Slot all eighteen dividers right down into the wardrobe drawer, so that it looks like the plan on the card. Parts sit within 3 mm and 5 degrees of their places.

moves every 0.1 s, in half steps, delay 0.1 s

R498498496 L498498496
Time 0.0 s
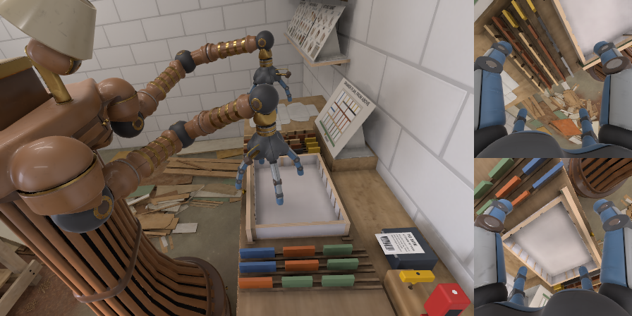C534 R512630408500600500483500599196t500390679i609500679m500609679r391500679e431604456 L526614534500600500517500401195t500610679i610500679m500390679r390500679e427557564

B502503498
B509511492
R500500500 B518521484
L504504505 B526531477
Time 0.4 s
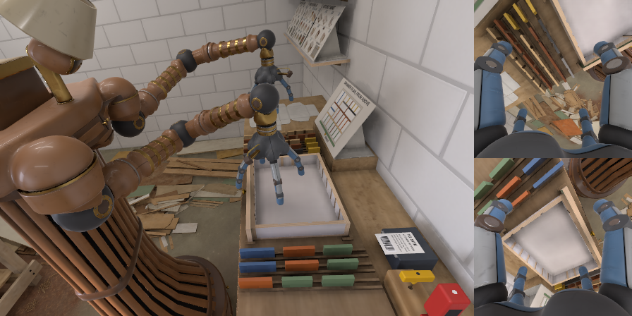C534 R513630408500600500485500599196t500390679i609500679m500609679r391500679e433604458 L529613534500600500515500401195t500610679i610500679m500390679r390500679e430558565

B533538472
B538543468
B541546466
B540546466
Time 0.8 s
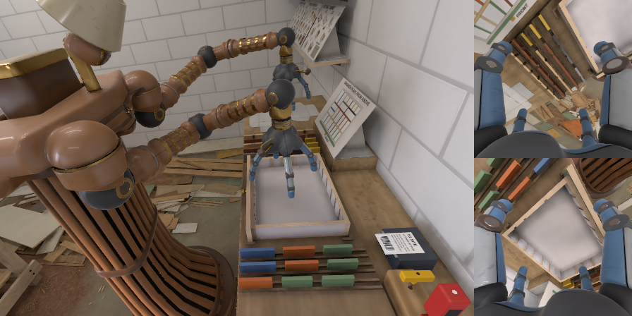C534 R526631416500600500494500600196t500390679i609500679m500609679r391500679e448604470 L553614539500600500506500400195t500610679i610500679m500390679r390500679e454558577

B537543467
B533538471
B527531477
B519522483
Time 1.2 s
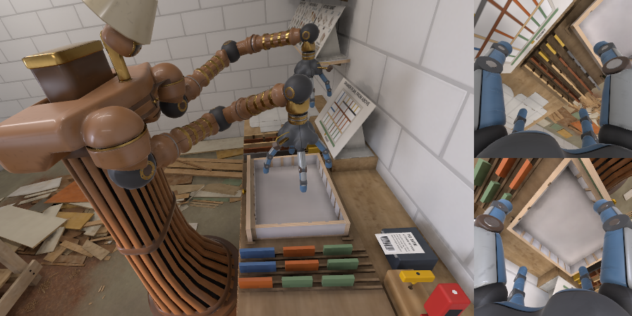C534 R539631420500600500503500600196t500390679i609500679m500609679r391500679e467604482 L578614541500600500497500400195t500610679i610500679m500390679r390500679e484557589

B510512490
hold
hold
hold
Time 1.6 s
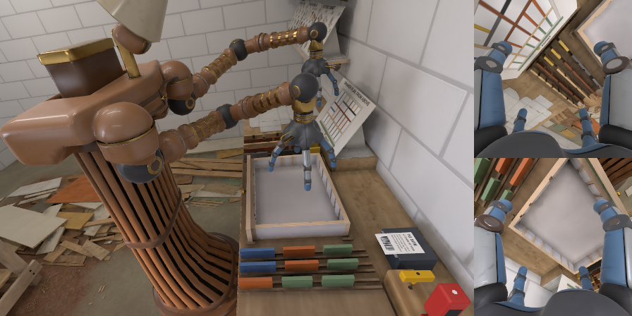C534 R542630421500600500506500600196t500390679i609500679m500609679r391500679e474604486 L584614540500600500494500400195t500610679i610500679m500390679r390500679e494557592

hold
hold
hold
hold
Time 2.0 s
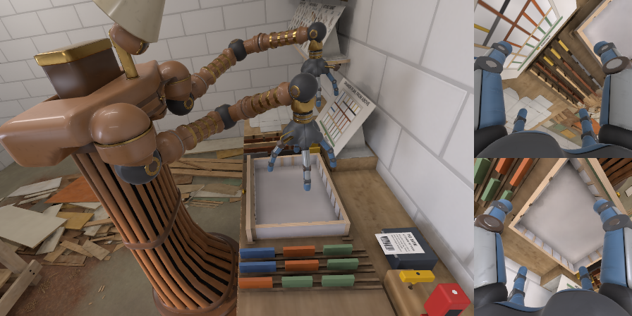C534 R542631421500600500505500600196t500390679i609500679m500609679r391500679e474604486 L584614541500600500494500400195t500610679i610500679m500390679r390500679e494558592

hold
L495496497
R498496499 L497494498
R498490499e503490499 L498488499e507496497
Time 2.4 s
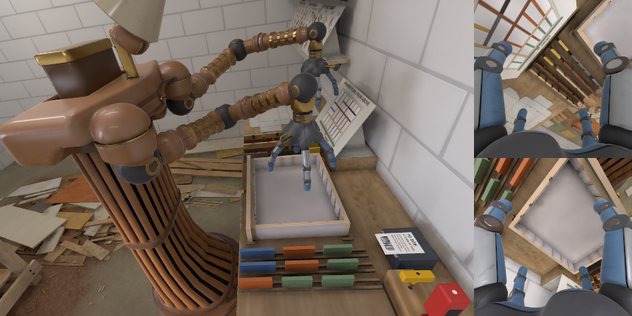C534 R542630421500600500506500600196t500390679i609500679m500609679r391500679e474604486 L583614540500600500494500400195t500610679i610500679m500390679r390500679e494558592

R498480499e503482499 L499480497e507486497
R497472498e501474498 L498472496e507476497
R498466496e504468498 L497466498e507470497
R498460496e504462498 L497458498e505466496
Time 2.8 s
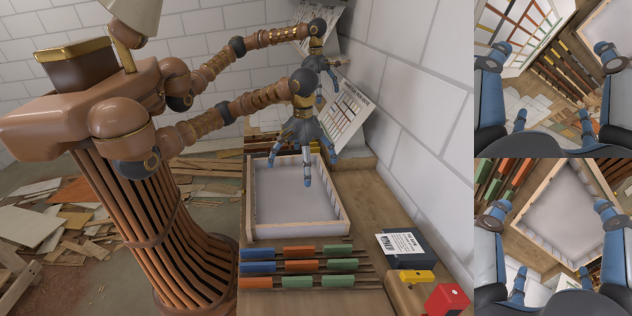C534 R542626421500600500506500600196t500390679i609500679m500609679r391500679e474600486 L584609540500600500494500400195t500610679i610500679m500390679r390500679e494554592

R497454498e504460498 L497452498e505466496
R497450498e504458498 L497448498e506464494
R497458498e504462498 L497458498e507466497
R497458498e504460498 L497458498e507464497
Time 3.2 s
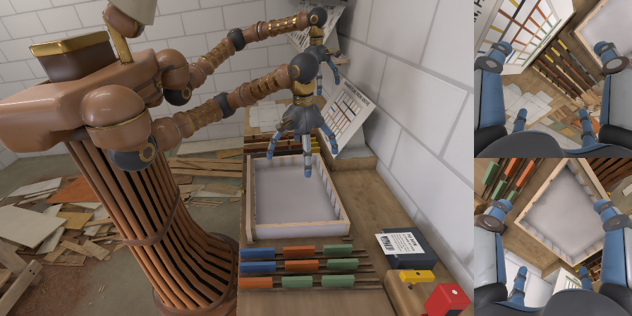C534 R542616421500600500506500600196t500390679i609500679m500609679r391500679e474591486 L584599541500600500494500400195t500610679i610500679m500390679r390500679e494545591

R499458497e504458498 L498456496e507462497
R499458497e503458499 L498456496e507462497
R497458498e501460498 L497458498e507464497
R497456498e501460498 L497456498e507462497
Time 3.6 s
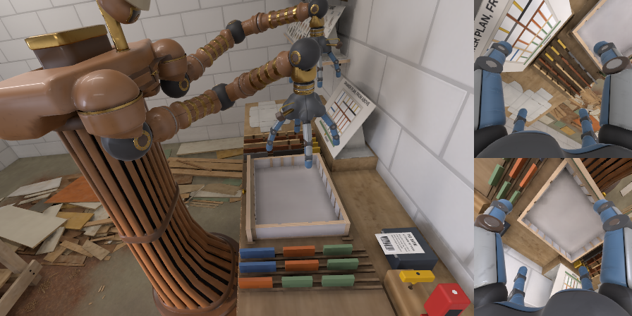C534 R542607421500600500506500600196t500390679i609500679m500609679r391500679e474582486 L584590540500600500494500400195t500610679i610500679m500390679r390500679e494536591

R497452498e504456498 L497450498e505460496
R497460498e503460499 L497456498e505464496
R498464496e503466499 L497462498e507468497
R498462496e504464498 L497462498e507468497
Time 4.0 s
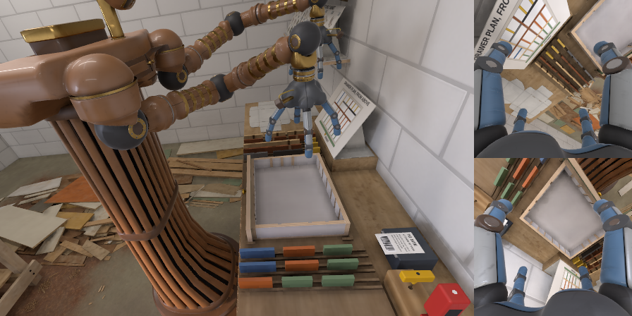C534 R542598421500600500506500600196t500390679i609500679m500609679r391500679e474573486 L584581541500600500494500400195t500610679i610500679m500390679r390500679e494527591

R497460498e503462499 L498460496e507466497
R497462498e501462498 L498460496e507466497
R497456498e503460499 L497456498e507462497
R497456498e504460498 L497456498e507462497
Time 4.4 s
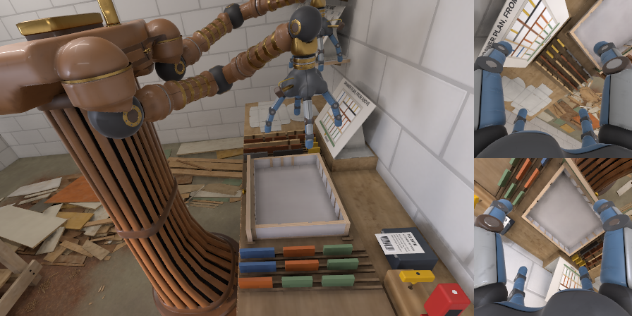C534 R542589421500600500506500600196t500390679i609500679m500609679r391500679e474564486 L584572541500600500494500400195t500610679i610500679m500390679r390500679e494518592

R497456498e504458498 L497454498e507462497
R498456496e503456499 L497454498e507462497
R498454496e504456498 L497452498e508460495
R497454498e504456498 L498452496e508460495
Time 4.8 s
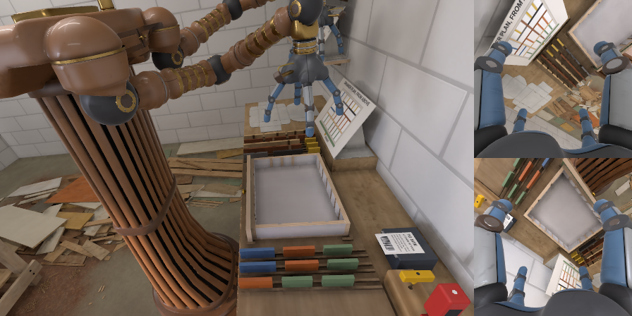C534 R542579421500600500506500600196t500390679i609500679m500609679r391500679e474555486 L584563541500600500494500400195t500610679i610500679m500390679r390500679e494509592

R497454498e503456499 L498454496e508460495
R497456498e503458499 L497456498e507462497
R497458498e503460499 L497456498e507462497
R497456498e504458498 L497454498e507462497
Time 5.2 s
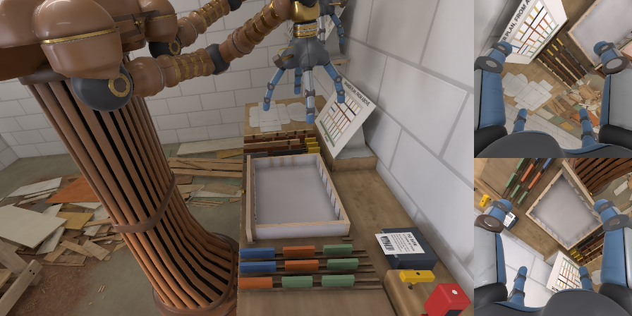C534 R542570421500600500506500600196t500390679i609500679m500609679r391500679e474545486 L584553541500600500494500400195t500610679i610500679m500390679r390500679e494499592

R498454496e504456498 L495454497e507462497
R498456496e504456498 L495454497e507462497
R497456498e503458499 L498454496e508462495
R497458498e503460499 L498456496e508462495
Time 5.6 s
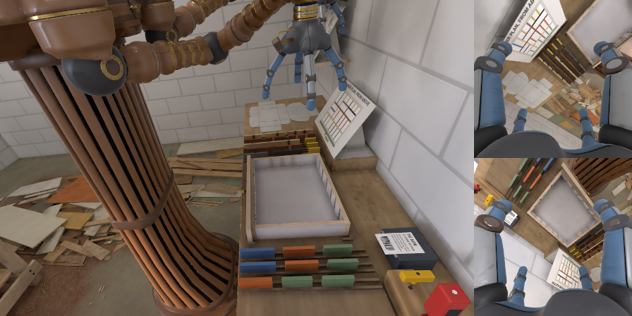C534 R542560421500600500506500600196t500390679i609500679m500609679r391500679e474536486 L584544541500600500494500400195t500610679i610500679m500390679r390500679e494490592

R498458496e504460498 L497458498e507462497
R498458496e503458499 L497458498e507462497
R497462498e501460498 L497462498e507464497
R497470498e500468500 L495468497e507470497
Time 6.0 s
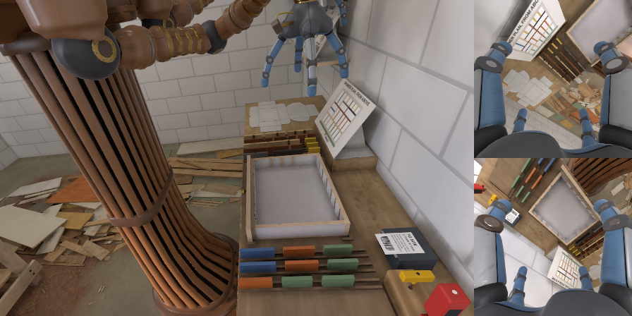C534 R542551421500600500506500600196t500390679i609500679m500609679r391500679e474526486 L584535541500600500494500400195t500610679i610500679m500390679r390500679e494480592

R497476498e501476498 L497476498e507480497
R497484498e504486498 L498482496e507490497
R498492496e505496496
Re504498498
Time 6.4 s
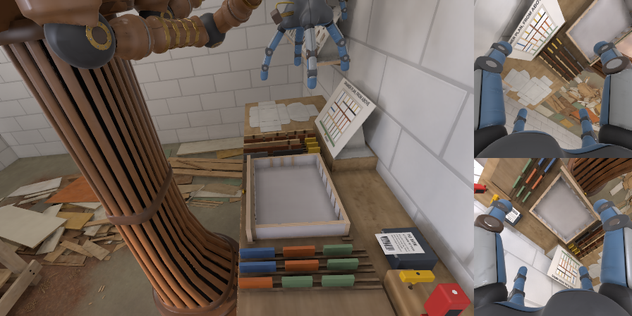C534 R542547421500600500506500600196t500390679i609500679m500609679r391500679e474521486 L584531541500600500494500400195t500610679i610500679m500390679r390500679e494475592

L497496498
hold
hold
hold
Li504500499r496500498
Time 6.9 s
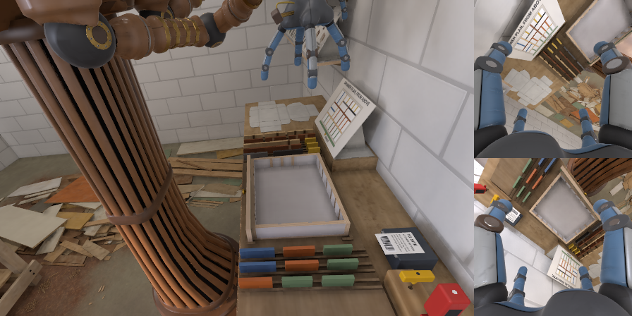C534 R542547421500600500506500600196t500390679i609500679m500609679r391500679e474521486 L584531541500600500494500400195t500610679i610500679m500390679r390500679e494474592

Li514500494r486500494
Li525500487r474500487
Li529500482r474500485
Lr481500487
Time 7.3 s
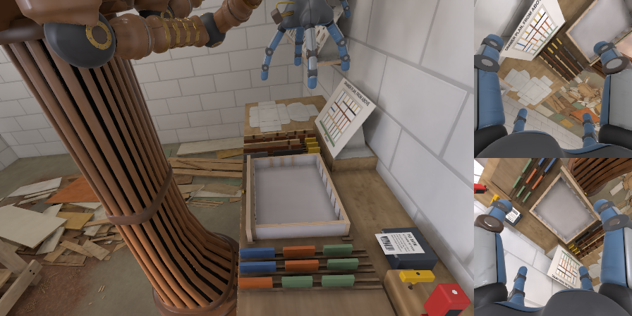C534 R542547421500600500506500600196t500390679i609500679m500609679r391500679e474521486 L584530541500600500494500400195t500610679i628500670m500390679r371500670e494474592

Li513500490r487500490
hold
hold
R495504492500504500500t500502500i499500500m500499500r501500500e499496502 L493508500t500498500m500502500
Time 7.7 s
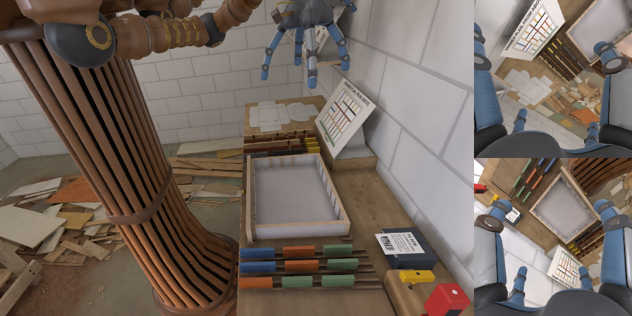C534 R542547421500600500506500600196t500390679i609500679m500609679r391500679e474521486 L584530541500600500494500400195t500610679i646500658m500390679r354500658e494474592

R494510487500506500500t500507500i493500500m500493500r507500500e498488503 L488518504t500493500m500507500
R492514486500504500500t500512500i488500500m500488500r512500500e498484503 L487522506t500488500m500512500
R493514484500502500500t500511500i489500500m500489500r511500500e498486503 L486526508t500489500m500511500
R493512484t500508500i489500500m500489500r511500500e498486503 L476552516t500492500m500511500
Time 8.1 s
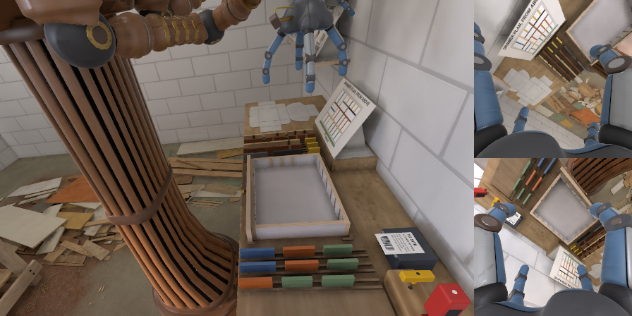C534 R542550419500600500509500600180t500400679i600500679m500600679r400500679e473518487 L582535542500600500494500400180t500600679i646500657m500400679r354500658e492476594

R494518480500502500500t500505500i489500500m500489500r511500500e502482501 L467580524t500494500m500511500
R488542462500508500500t500504500i489500500m500489500r511500500e501468503 L461592533t500495500m500511500
R483568440498514499500t500506500i489500500m500489500r511500500e505448499 L461592533t500494500m500511500
R480582429498516499500t500507500i489500500m500489500r511500500e516466493 L461592530t500493500m500511500e487530518
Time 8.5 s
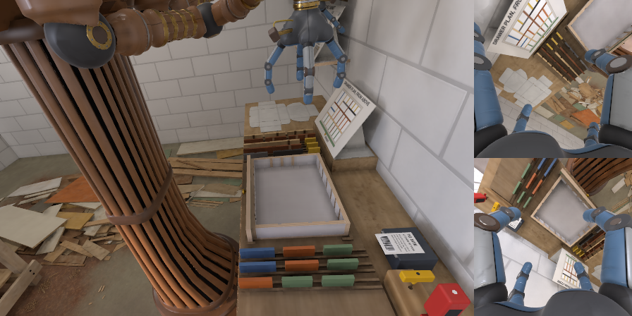C534 R540557413499600501513499599159t500408679i587500679m500587679r413500679e473513487 L576552549500600500494500400158t500591679i646500657m500414679r354500658e487484601

R477586425498516499500t500508500i489500500m500489500r511500500e528512482 L460594527t500492500m500511500e468554530
R480586422498518499500t500509500i489500500m500489500r511500500e532542478 L461592530t500492500m500511500
R480584425498518499500t500509500i489500500m500489500r511500500 L461594533t500492500m500512500
R481584428498518499500t500509500i488500500m500488500r512500500 L461594533500498500500t500492500m500512500
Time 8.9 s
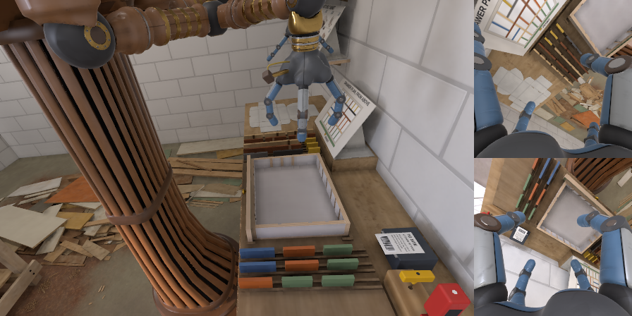C534 R536576397500600501526499597135t500419679i573500679m500573679r427500679e478512484 L568574556500600500494500400135t500581679i646500657m500427679r354500658e479495608

R478584428498518499500t500509500i488500500m500488500r512500500 L460594532t500492500m500512500e470554519
R477584425498518499500t500509500i488500500m500488500r512500500 L460592532t500492500m500512500
R479584426498516499500t500510500i488500500m500488500r512500500e535550458 L460592532t500491500m500512500
R479584426498516499500t500512500i487500500m500487500r513500500e534546455 L461594530t500489500m500513500
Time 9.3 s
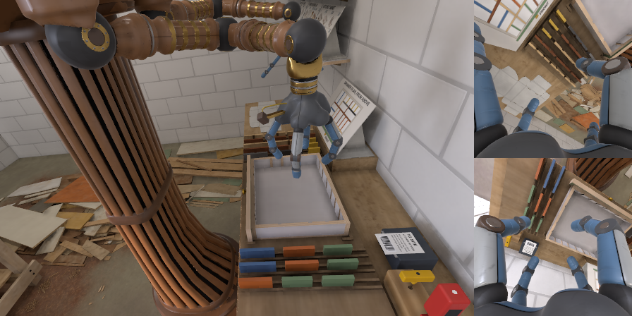C534 R532596382500600500538500592110t500430679i559500679m500559679r441500679e487524476 L560595563500600500495500400110t500571679i646500657m500441679r354500658e470506613

R479584426500518500500t500512500i487500500m500487500r513500500e535544454 L462594531t500488500m500513500
R479584426498518499500t500512500i487500500m500487500r513500500 L462594531t500488500m500513500
R482582430499516497500t500513500i487500500m500487500r513500500 L461592533t500487500m500513500e471550506
R480584429499516497500t500513499i487500499m500487499r513500499 L463590529t500487500m500513500e475546503
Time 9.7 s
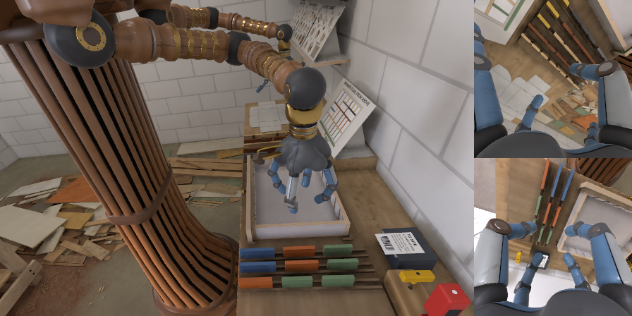C534 R529614366499600500550500587079t500445679i544500679m500544679r456500679e495534465 L552617570499600500495500400080t500556679i646500657m500457679r354500658e462518616

R480584429498518499500t500513499i486500499m500486499r514500499 L468582525t500487500m500513500e478544501
R483582436498516499500t500513500i489500500m500489500r511500500 L475574518t500487499m500514499e485542498
R486576447498514499500t500512500i495500500m500495500r505500500 L485568510t500487499m500513499
R488572462498514499500t500512500i497500500m500496500r504500500e496552467 L493560503t500487500m500506500
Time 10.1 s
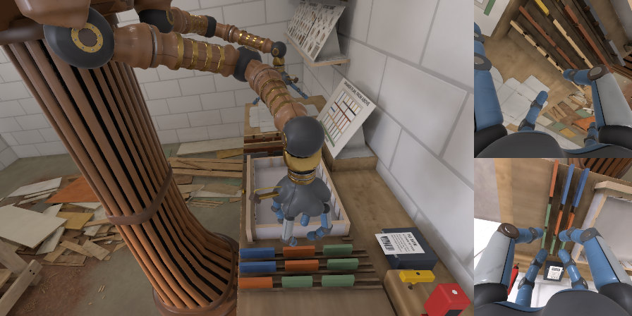C534 R525633352499600500560500580048t500462679i529500679m500529679r471500679e501545452 L546635576500600500495500400047t500539679i646500657m500472679r354500658e457527616

R492566479500512500500t500501499i496500498m500496498r504500498e489546479 L496556500t500489500m500504500
R496560491499510497500t500502498i491500497m500491497r509500497e491532488 L497554498t500488500m500502500
R498558499499508497500t500504500i499500500m500499500r501500500e491522495 L497554498t500499499i499500501m500506498r501500500
R497558501498508499500t500503500i499500500m500499500r501500500e492520493 L497554498501498498500t500497498i496500504m500509496r503500503
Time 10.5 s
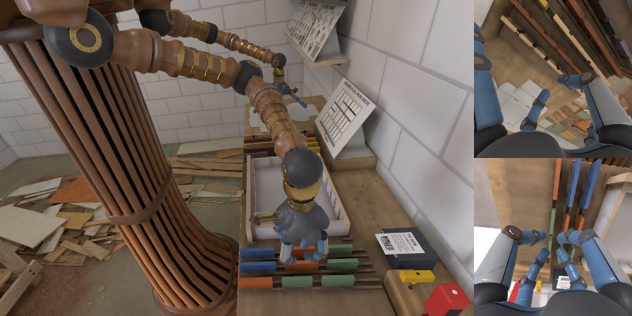C534 R524648348500600500567500574035t500468678i523500677m500523677r477500677e500555446 L546648576499600500495500400027t500524679i646500657m500478679r354500658e457535614

R498556499500508500500t500505499i496500498m500496498r504500498 L498552499t500497500i499500500m500499500r499500499
R498556496500510500500t500502501i503500501m500503501r497500501 L497554498t500496499m500501499r499500500
R497558498498510499500t500501500i499500500m500501500r499500500 L498552496t500495499i499500501m500504498r503500502e512532484
R498558499499506497500t500503499i497500499m500497499r503500499 L498554496t500500501i504500496m500498501r499500499e515530483
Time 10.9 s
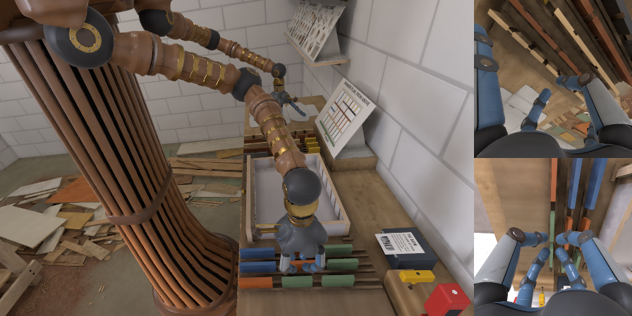C534 R524660348499600500572500569030t500473678i523500677m500523677r477500677e499559444 L546661576500600500496500400020t500522678i641500662m500482677r355500659e458543611

R498556499t500500501i503500501m500503501r497500501 L498552499t500501501m500499501r499500499
R497550498500502500500t500499501 L498548499t500498499i502500498m500503499r502500502
R497544498e496514488 L496538500t500500501i503500497m500497501r499500499
R497526498r498500501 L497522498t500500501i503500497
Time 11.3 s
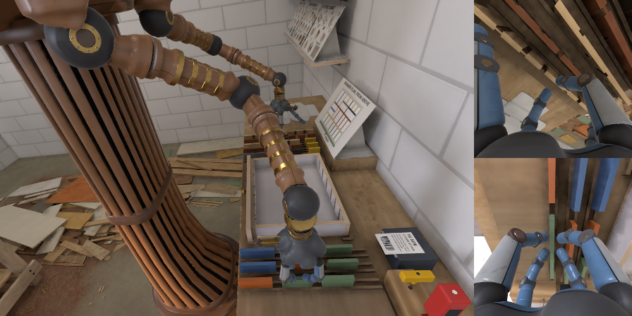C534 R524672348500600500574500568033t500473679i525500678m500526678r474500678e497565441 L546672576500600500496500400017t500520677i640500663m500484677r356500660e460549608

Li503500497m500495502
Li503500497
Li503500497
Li504500496
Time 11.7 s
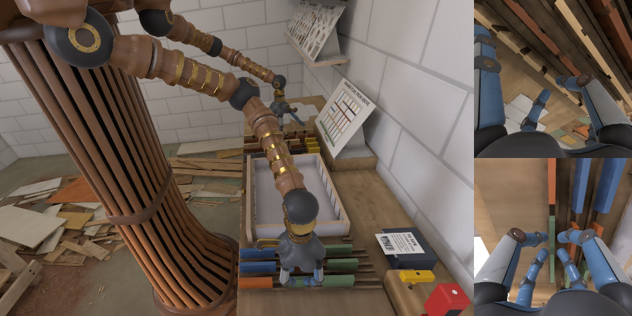C534 R524675348500600500574500568034t500473679i527500679m500527678r473500679e497566440 L546674576500600500496500400022t500521679i638500665m500479679r354500657e460551607

hold
L498496496i506500495
R498498496 L496494495
hold
Li505500496
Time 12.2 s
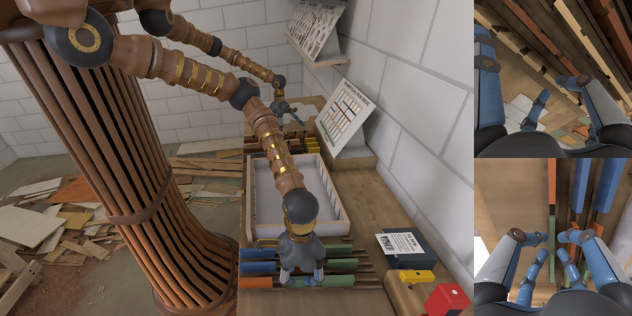C534 R524674348500600500574500568034t500473679i527500679m500527678r473500679e497566440 L546674576500600500496500400023t500521679i638500664m500479679r354500657e460551607

Li505500496
Li505500496
R498500499 L497508498i505500496
R500502500 L497524498
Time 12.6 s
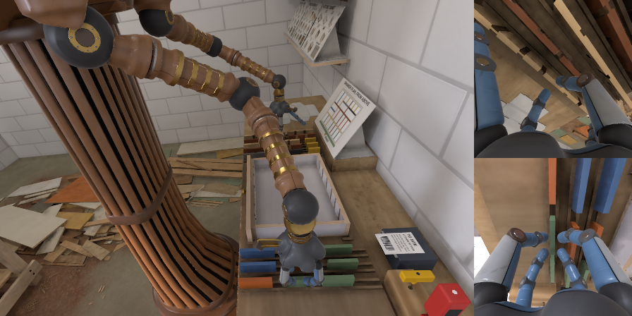C534 R524674347500600500574500568034t500473679i527500679m500527678r473500679e497566440 L546674576500600500496500400023t500521679i643500660m500479679r354500657e460551607

L497536498
L497538498e515522483
L497526498i502500498
L498510499
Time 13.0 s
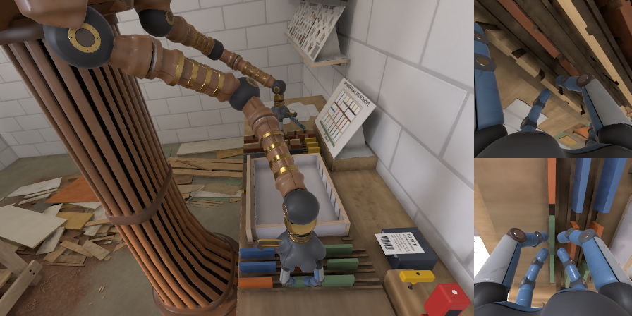C534 R524675348500600500574500568034t500473679i527500679m500527678r473500679e497566440 L545682576500600500496500400023t500521679i644500659m500479679r354500657e461555605

R498500499501498498500 L498500499t500495500m500505500
L499498497
R497500498500500500500 Lt500495500m500505500
Lt500495500m500505500
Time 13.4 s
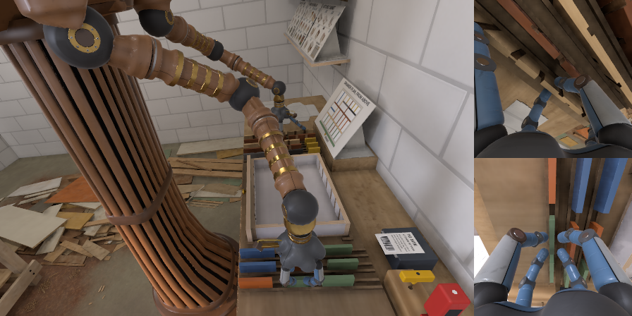C534 R524675348500600500573500568034t500473679i527500679m500527678r473500679e497566440 L545682576500600500496500400015t500517679i644500659m500483679r354500657e461556604

Lt500495500m500505500
Lm500505500
Lt500494496i501500499m500508495r501500501
Lt500483489i498500501m500525483r506500505
Lt500472480i495500505m500538469r507500506
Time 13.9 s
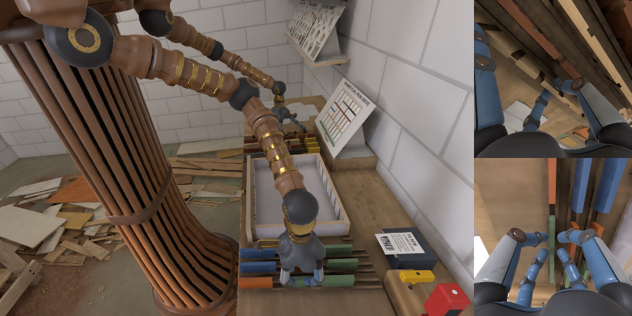C534 R524675348500600500573500568034t500473679i527500679m500527678r473500679e497566440 L546682576500600500496500400008t500514680i644500659m500486680r354500657e461556604

Lt500470478i491500507m500542465r508500506
Li489500509
Li492500506r508500506
L498486499
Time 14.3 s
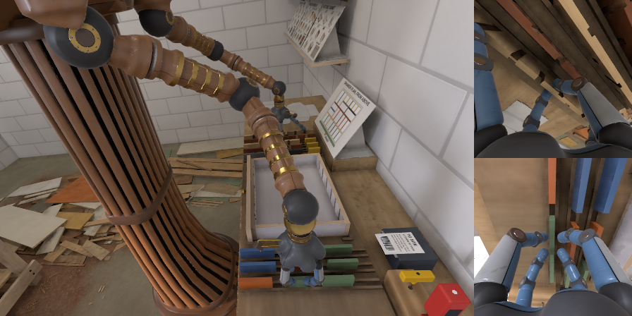C534 R524675348500600500573500568034t500473679i527500679m500527678r473500679e497566440 L546682576500600500496500400005t500512678i644500660m500487678r355500658e461556604

L498464499i488500509
L499438497i488500509
L498420496e501454522
L495416485500504500500e504452521
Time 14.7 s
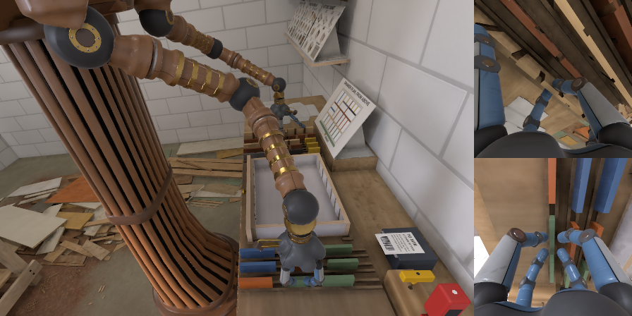C534 R524675348500600500573500568034t500473679i527500679m500527678r473500679e497566440 L546676576500600500496500400005t500512678i639500663m500487679r355500657e460553607

L489424460499510502500e508460514
L485444432499518502500e517474503
L483466412500528500500e530486493
L480482401502534501500e539494486
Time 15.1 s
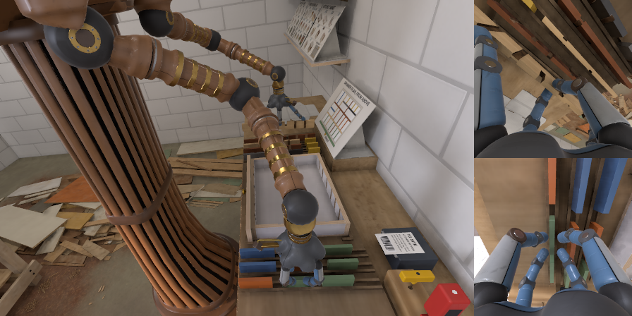C534 R524675348500600500573500568034t500473679i527500679m500527678r473500679e497566440 L544660568501600500488500401005t500512678i637500665m499487679r354500657e460543611

L478492398501536503500e546504479
L477498395499536502500e548508475
L477498395499536502500e550508472
L476498397500536500500e552508468
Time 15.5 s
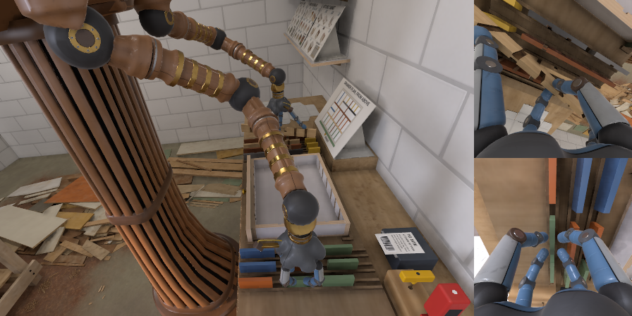C534 R524675348500600500573500568034t500473679i527500679m500527678r473500679e497566440 L540658546500600501462501407005t500512678i637500665m499487679r354500657e468543607

L476498397500536500500e554510465
L477498395497534501500e557512460
L479496396497534501500e560510455
L479496396500536500500e563510450
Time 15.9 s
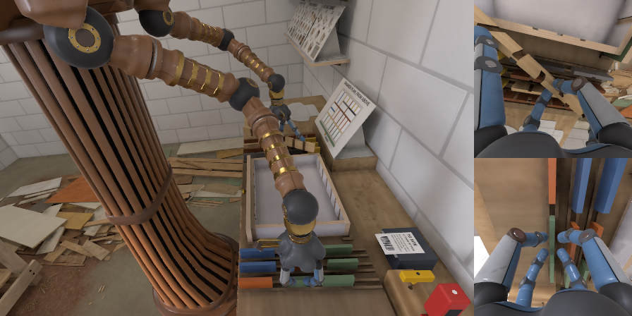C534 R524675348500600500573500568034t500473679i527500679m500527678r473500679e497566440 L535658524500600500439500421005t500512678i637500665m499487679r354500657e479545600

L477498395500536500500e565512443
L476498397499536502500e562514440
L478498398500536500500e560514436
L478498398498534499500e559514430
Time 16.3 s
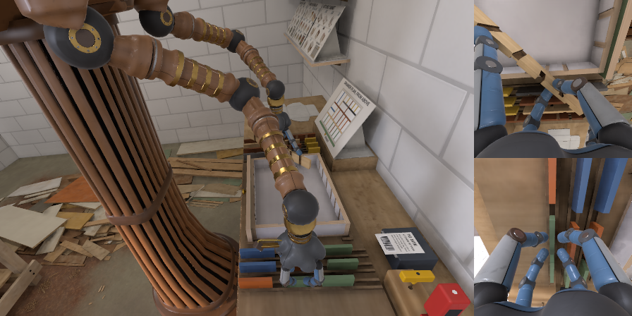C534 R524675348500600500573500568034t500473679i527500679m500527678r473500679e497566440 L531658501500600500419500441005t500512678i637500665m499487679r354500657e493547589

L476496397498534499500e559510426
L476496397500536500500i492500506m502542464r508500506e558510420
L477498395500536500500e555512414
L479498396498536499500e551510412
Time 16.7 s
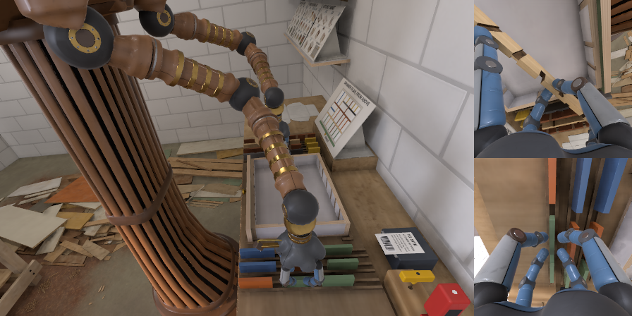C534 R524675348500600500573500568034t500473679i527500679m500527678r473500679e496566441 L527658479500600500407500465005t500512678i637500665m499487678r354500657e506549573

L478498398498536499500e548508410
L479500400500534500500e542508408
R498498499 L478504405500532500500e535510409
L484514427498526499500e521514426
